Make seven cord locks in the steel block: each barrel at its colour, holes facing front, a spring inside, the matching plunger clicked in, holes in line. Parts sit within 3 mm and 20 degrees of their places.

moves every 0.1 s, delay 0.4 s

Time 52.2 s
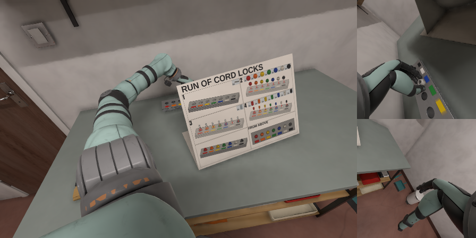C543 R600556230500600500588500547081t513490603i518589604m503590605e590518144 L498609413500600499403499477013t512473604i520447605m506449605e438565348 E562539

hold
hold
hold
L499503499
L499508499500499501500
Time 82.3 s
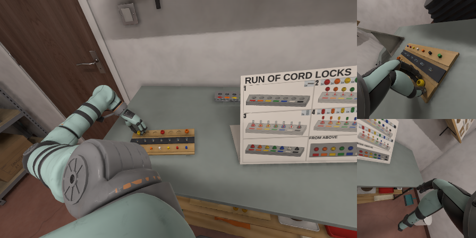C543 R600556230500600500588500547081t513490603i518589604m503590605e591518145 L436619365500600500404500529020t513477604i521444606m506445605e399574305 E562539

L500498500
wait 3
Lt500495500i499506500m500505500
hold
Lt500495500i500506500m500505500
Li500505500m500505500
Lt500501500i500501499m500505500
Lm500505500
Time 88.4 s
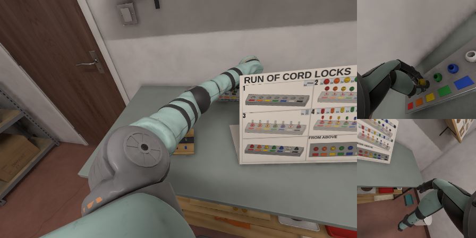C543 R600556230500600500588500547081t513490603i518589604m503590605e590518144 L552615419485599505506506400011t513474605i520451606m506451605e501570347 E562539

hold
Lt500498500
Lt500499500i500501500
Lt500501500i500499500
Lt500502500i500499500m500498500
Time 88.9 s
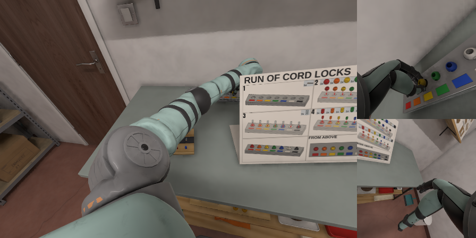C543 R600556230500600500588500547081t513490603i518589604m503590605e590518145 L552617419485599505506506400010t513474605i521451606m506451605e501571347 E562539

Lt500503500i500498500m500497500
Lt500504500i500498500m500496500
Lt500507500i500494499m500494500
Li499495499m500496500
Li499497500
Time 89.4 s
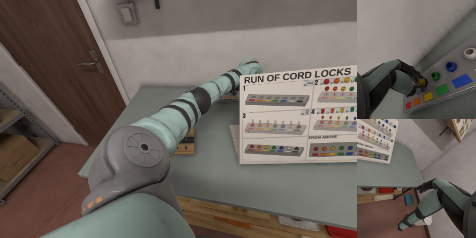C543 R600556230500600500588500547081t513490603i518589604m503590605e590518145 L552617419485599505506506400012t513474605i521449606m506450605e501571347 E562539

Lt501504500
L499498499
L499493499
L497486497
L488482491499504500500t500498500
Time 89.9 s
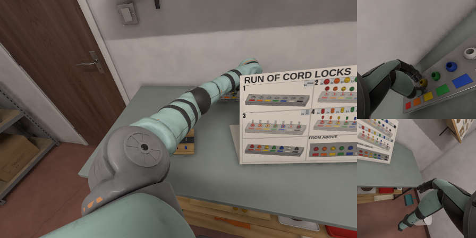C543 R600556230500600500588500547081t513490603i518589604m503590605e590518145 L552617419485599505506506400022t512478604i520444605m506444605e501571347 E562539

L477482484499508499500t500497500
L465487477499512498500t500497500
L457493472498515499500e429505509
L455497470497516499500e429495505
L455498469496516499500
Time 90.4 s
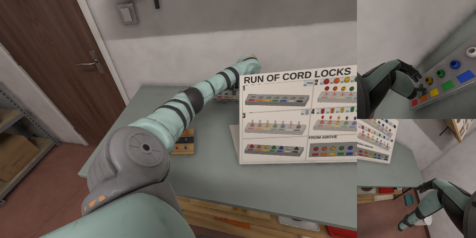C543 R600556230500600500588500547081t513490603i518589604m503590605e589518144 L549611417486599505502505400023t513480604i520444606m506444605e495571349 E562539

L455498468496516499500
L455499468497516499500
L456499467497516498500e440475484
L458499465496516498500e445484478
L460498462496516499500e449497472
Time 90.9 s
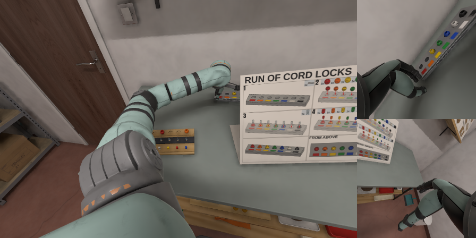C543 R600556230500600500588500547081t513490603i518589604m503590605e590518144 L524609400491599506471503404021t513478604i520444606m506444605e450569351 E562539

L462498460497516499500
L465499459498516499500
L468500458498516499500
L473501462497516499500
L478504469497516499500
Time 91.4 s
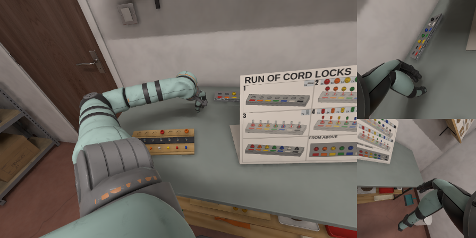C543 R600556230500600500588500547081t513490603i518589604m503590605e591518145 L503609380496600504443501418021t513478604i520444606m506444605e420564337 E562539

L486508481498514499500
L494510491498510499500
L498507497499505499500
L499502499500502500500
hold
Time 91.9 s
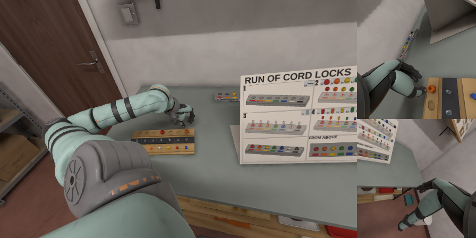C543 R600556230500600500588500547081t513490603i518589604m503590605e591518145 L490612363500600502422501438021t513478604i520444606m506444605e404568319 E562539

hold
L499502499
L499506499499500500500
L500507499
L500507499
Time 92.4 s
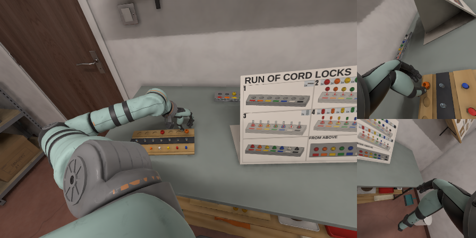C543 R600556230500600500588500547081t513490603i518589604m503590605e591518145 L490614362500600501419500442021t513478604i520444606m506444605e404569318 E562539

L499507499
L499505499
L500502499
hold
hold
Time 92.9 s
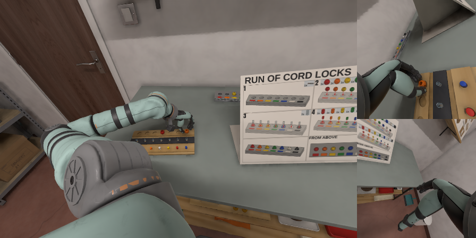C543 R600556230500600500588500547081t513490603i518589604m503590605e591518145 L490618362500600500419500442021t513478604i520444606m506444605e404571317 E562539

Lt499498500i500504500m500503500
Lt499495500i500506500m500505500
Li500507500m500505500
Lt500495500i500507500m500506500
Lt500499499i500502499m500501499
L499499499
Lt501498499
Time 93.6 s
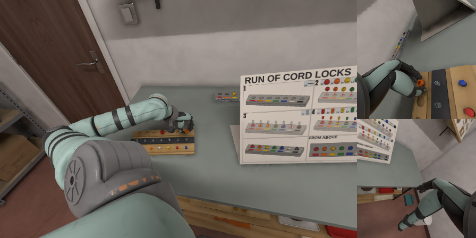C543 R600556230500600500588500547081t513490603i518589604m503590605e591518145 L490619362500600500419500442016t513476604i520447606m506447605e405572317 E562539

hold
hold
L499497499
L499494499t500499500
L500490499
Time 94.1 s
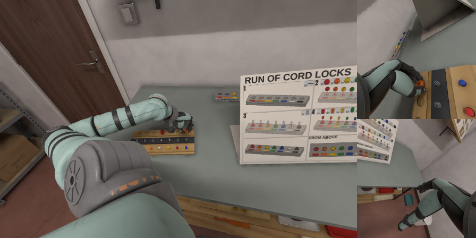C543 R600556230500600500588500547081t513490603i518589604m503590605e591518145 L490619362500600500419500442013t512475604i520450605m506448605e405572317 E562539

L501486500500499500500
L506481506500498500500
L513479514500496500500e512492520
L523483524500495500500
L531490531500494500500
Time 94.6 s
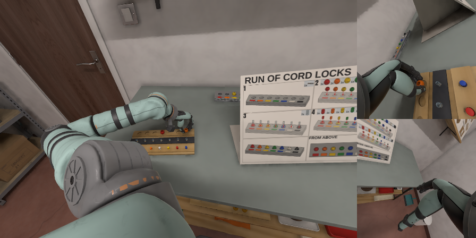C543 R600556230500600500588500547081t513490603i518589604m503590605e591518145 L490617362500600500419500441013t513475604i520450605m506448605e404570318 E562539

L534495535500493500500
L535497536501493499500
L535498536501493499500
L535498536501492499500t499499500e542496527
L534497536501492500500e543503523
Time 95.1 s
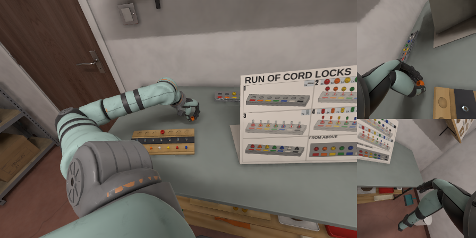C543 R600556230500600500588500547081t513490603i518589604m503590605e591518145 L501609374499600499424499435013t513475604i520450605m506448605e417564335 E562539

L534497536502493500500e545511519
L535498537502493499500
L536498536501493499500
L536498535501493499500
L535499533502493499500
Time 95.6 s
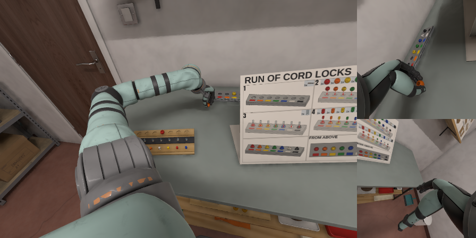C543 R600556230500600500588500547081t513490603i518589604m503590605e590518145 L520609395499600498435498424013t512475605i520450605m506448605e440563349 E562539

L531500529502493500500
L525502523501494500500t501498499
L516506512501495500500
L507508504502496500500
L502505500502497500500t500499500
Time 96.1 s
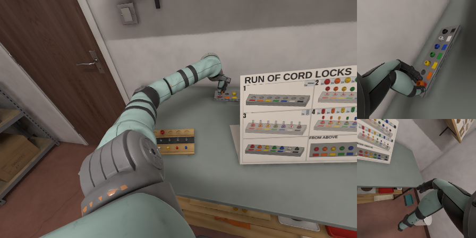C543 R600556230500600500588500547081t513490603i518589604m503590605e590518144 L537609414500600498444499417013t512475605i520450605m506448605e463570353 E562539

hold
hold
hold
L500503498
L500508498501501499500
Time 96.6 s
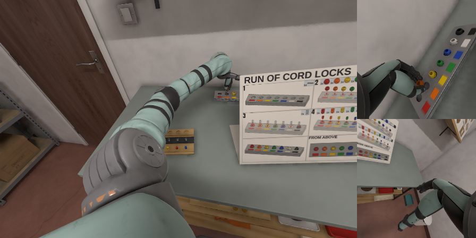C543 R600556230500600500588500547081t513490603i518589604m503590605e590518144 L545612421500600499452499412013t513474604i520450605m506448605e477571353 E562539

L500509498
L500507498
L500504498
hold
L499499499
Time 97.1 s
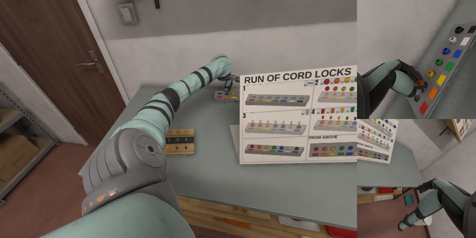C543 R600556230500600500588500547081t513490603i518589604m503590605e590518144 L545615421500600500452500412013t513474604i520450605m506448605e476572352 E562539

hold
hold
Lm500501500
Lt500501500i500499500m500499500
Lt500502500i500498500m500498500
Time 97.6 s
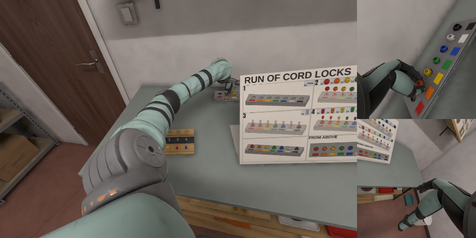C543 R600556230500600500588500547081t513490603i518589604m503590605e590518145 L545617421501600500451501413013t513474604i520450605m506448605e477573352 E562539

Lt500503500i500497500m500498500
Lm500498500
Lt500503500m500498500
Lt500503500
L499498499t500503500
L499492499t500503501
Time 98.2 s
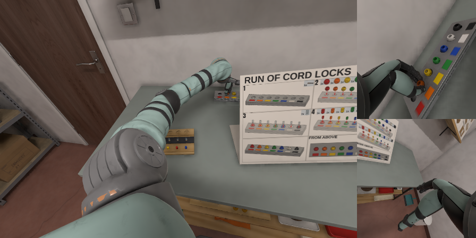C543 R600556230500600500588500547081t513490603i518589604m503590605e590518145 L545617421501600500452501413015t513475604i520448605m506446605e477573352 E562539

L497485498
L488481491t500499500i500497500
L477481483t500498500
L465486476500501500500
L457493471
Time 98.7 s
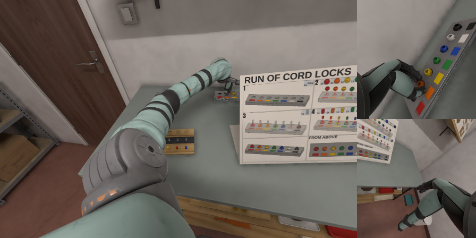C543 R600556230500600500588500547081t513490603i518589604m503590605e590518144 L545615421501600500452501413020t513479604i520447605m506445605e476572352 E562539

L454497469499502500500
L454498468
L455498468e450473486
L455499467498501501500e453477482
L455499467498502501500e454489477
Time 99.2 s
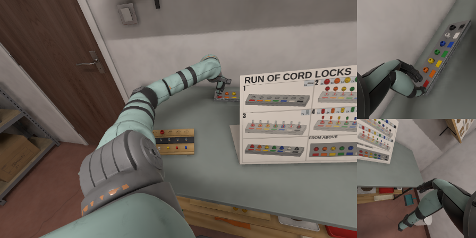C543 R600556230500600500588500547081t513490603i518589604m503590605e590518144 L529609410501600502451502413020t513477604i520444605m506445605e448566351 E562539

L455499467499502501500e455502472
L454499468
L454499469499501500500
L454498469
L453498468500501501500
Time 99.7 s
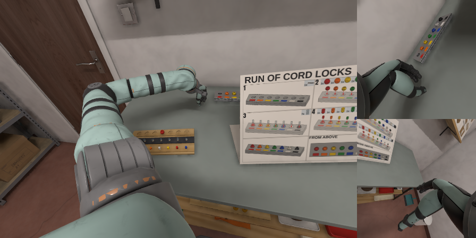C543 R600556230500600500588500547081t513490603i518589604m503590605e590518145 L504609392501600501448501415020t513477604i520444605m506445605e421558339 E562539

L454499468500502501500e466506451
L455499469e473516447
L460501473499501501500e480520449
L467505478e488521455
L479509486499501500500e495518469
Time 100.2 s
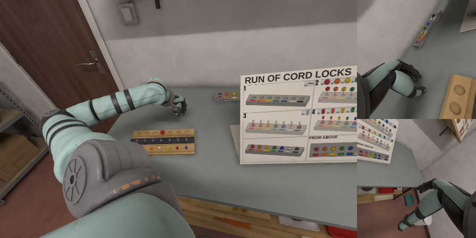C543 R600556230500600500588500547081t513490603i518589604m503590605e591518145 L480609375501600501446502416020t513477604i520444605m506445605e401563315 E562539

L491511493e500512486
L497507498
hold
L499498499
hold
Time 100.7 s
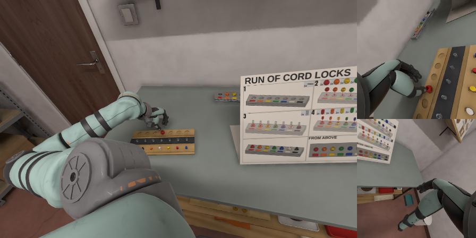C543 R601556230500600500588500547081t513490603i518589604m503590605e591518145 L464612365501600501444501417020t513477604i520444605m506445605e396573296 E562539

hold
hold
L500502499
L500506499
L500508499
